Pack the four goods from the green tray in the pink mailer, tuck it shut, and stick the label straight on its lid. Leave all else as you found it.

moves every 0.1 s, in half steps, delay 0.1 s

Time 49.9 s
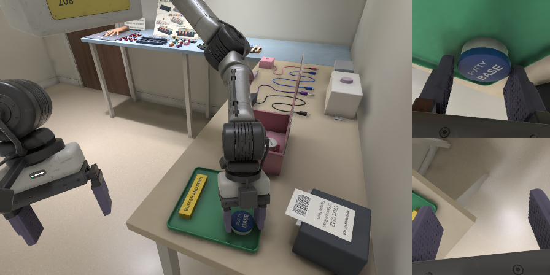C535 R453578305522594474409511461094e364530299 L523609325503594466600500510056e519546420

hold
L502500499500500500497
hold
L500500500500500500497
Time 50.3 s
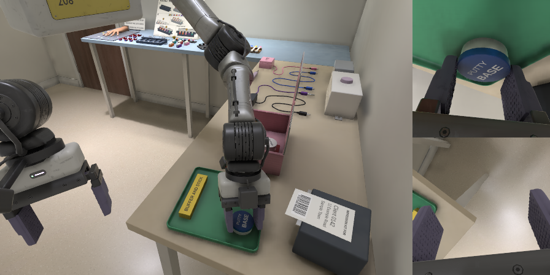C535 R453578305522594474409511461094e364530299 L523609325503594466600500510050e519546420

hold
hold
L500496500
L500476500
L502456499
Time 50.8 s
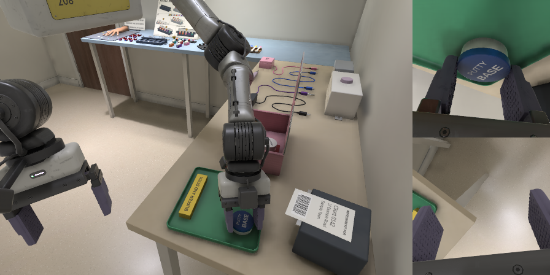C535 R453578305522594474409511461094e364530299 L523609325503594466600500510049e519546420

L502446499
L502450499e522480507
L499466498e515484504
L500488500500500500500e508492502
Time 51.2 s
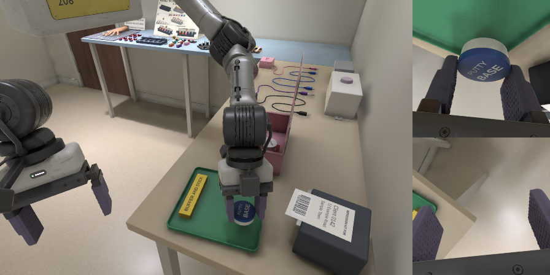C535 R453578305522594474409511461094e364530299 L523600325503594466600500510049e523543421

hold
hold
L506486523500494500500
L512472547500486500500
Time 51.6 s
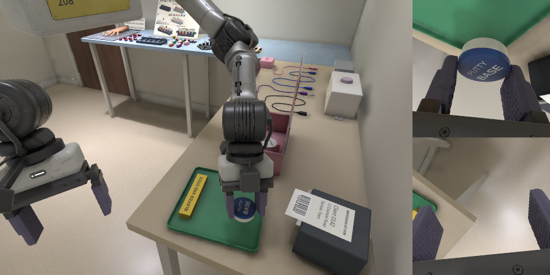C535 R453578305522594474409511461094e364530299 L523598325503594466600500510049e524542421

L518458574500476500500
L520452588500472500500
L521452596500470500500
L522458601500468500500
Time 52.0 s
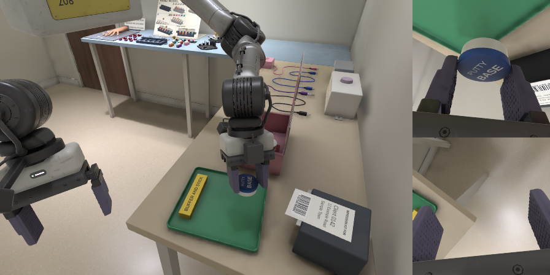C535 R453578305522594474409511461094e364530299 L526590338509594467597500524049e532542435

L523466607501466502500
L525474609501466502500
L523486610501466502500e520498598
L524496611500464500500e515496598
